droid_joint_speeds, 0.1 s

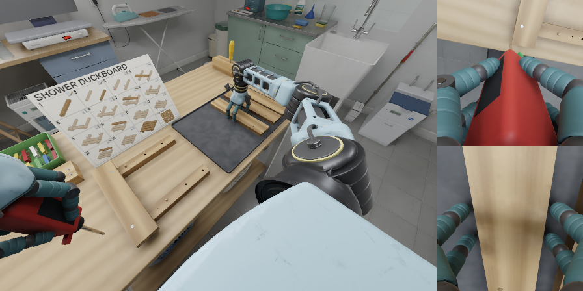R joints 51 66 -50 59 -104 85 -102, 474 -569 26, 0 0 -100, 0 -100 0, 78, tips 19 -47 131, 19 47 131, -19 47 131, -19 -47 131. L joints 111 35 -77 118 -63 103 10, 330 75 299, 0 0 -100, 20 -98 0, 16, tips 21 16 129, 19 -17 130, -19 -16 129, -19 18 130. Torso joints 740. Base. Head -46 52. Camera 107 -56 554, 43 -44 -78, -71 -70 0

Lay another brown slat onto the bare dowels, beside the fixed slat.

[0.00, 0.00, 0.00, 0.00, 0.00, 0.00, 0.00, 0.36, 0.000, 0.052, 0.000, 0.000, -0.035, 0.004, 0.000, -0.043, 0.000, 0.000, 0.038, 0.000, 0.00, 0.00, 0.00, 0.00, 0.00, 0.00, 0.00, 0.99, 0.000, 0.000, 0.000, 0.000, 0.000, 0.000, 0.000, 0.000, 0.000, 0.000, 0.000, 0.000, 0.000, 0.000, 0.000, 0.00, 0.00, 0.00]
